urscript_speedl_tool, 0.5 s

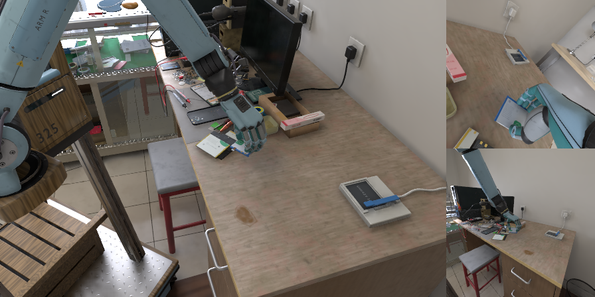R 72 586 722, 4 100 3, 76 -1 -66, 45, tips 15 17 124, 21 76 125, 4 79 126, -12 72 122, -28 74 109. Camera 667, 0 65 76, 100 0 0

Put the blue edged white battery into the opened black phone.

speedl(in_tool([0.082, -0.121, 0.003, 0.00, 0.01, -0.68]), a=5)
rq_move(173)
set_thumb([0.000, 0.000, 0.000])
set_index([0.000, 0.000, 0.000])
set_middle([0.000, 0.000, 0.000])
set_ring([0.000, 0.000, 0.000])
set_little([0.000, 0.000, 0.000])
